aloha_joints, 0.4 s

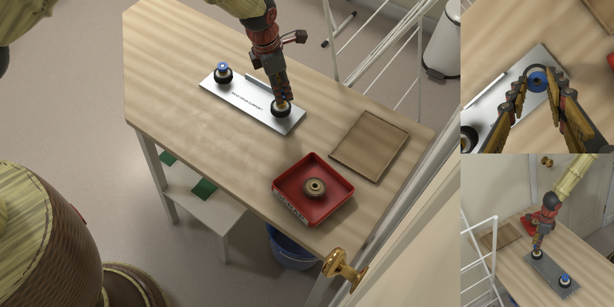R joints 7 52 3 83 -14 28 -143, 787 -119 111, 23 -14 -96, -53 -85 0, 30. Torso joints 264. Camera 185 -571 926, 37 42 -83, 71 -70 -3
[0.116, 0.913, 0.059, 1.441, -0.237, 0.489, -2.503, 0.23, 0.264]

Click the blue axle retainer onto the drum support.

[0.113, 0.917, 0.061, 1.439, -0.241, 0.485, -2.495, 0.14, 0.264]
